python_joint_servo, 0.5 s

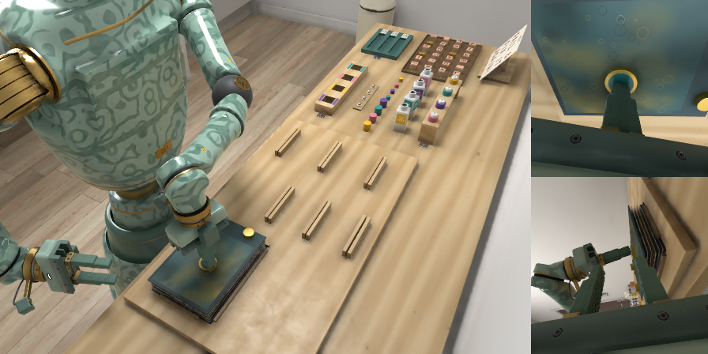R joints -47 12 28 122 145 -51 -8, 277 -322 96, 90 43 -6, -3 -8 -100, 40. L joints 68 -23 -77 60 82 -111 -82, 426 -192 78, 16 -4 -99, 26 97 0, 0. Torso joints 325. Base. Camera 820 -576 813, -39 61 -69, 86 52 -3
right.servo_j([-0.821, 0.201, 0.491, 2.131, 2.526, -0.889, -0.142])
right.gripper.move(0.040)
left.servo_j([1.179, -0.399, -1.351, 1.047, 1.423, -1.940, -1.425])
left.gripper.move(0.000)
torso.move(0.325)
base.move(0.000, 0.000, 0.000)

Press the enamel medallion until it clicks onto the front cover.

right.servo_j([-0.818, 0.205, 0.492, 2.130, 2.526, -0.887, -0.139])
left.servo_j([1.161, -0.405, -1.365, 1.013, 1.393, -1.899, -1.456])
torso.move(0.324)
